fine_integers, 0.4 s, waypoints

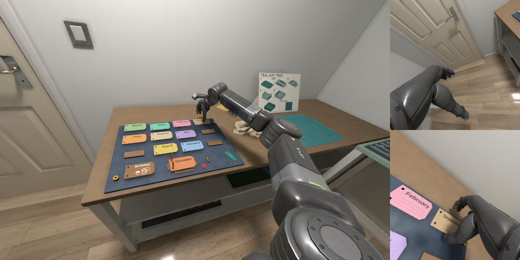R 635 -525 61, 1 0 -100, 94 -35 1, 70, tips 15 4 125, 24 89 125, 6 89 126, -10 40 66, -21 39 59. L 405 449 289, 0 0 -100, -100 0 0, 96, tips 15 12 123, 21 -106 124, 4 -106 125, -13 -107 122, -28 -104 102. Base. Head -38 30. Camera 152 -55 471, 59 -53 -61, -60 -79 11
63488,-52515,6102,25682,17905,165,6964,1511,420,12456,2407,8882,12530,640,8886,12565,-974,3986,6636,-2105,3948,5930,40453,44921,28880,22204,-22192,-8,9600,1505,1204,12307,2109,-10568,12423,398,-10622,12529,-1253,-10689,12155,-2813,-10439,10221,0,0,0,-6577,5274

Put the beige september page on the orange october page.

63477,-52638,2562,25685,17907,165,6960,1519,365,12453,2405,8899,12530,637,8902,12566,-978,3977,6630,-2081,3951,5939,40471,44923,28871,22196,-22183,1,9600,1505,1204,12307,2109,-10568,12423,398,-10622,12529,-1253,-10689,12155,-2813,-10439,10221,-1,3,0,-6569,5276
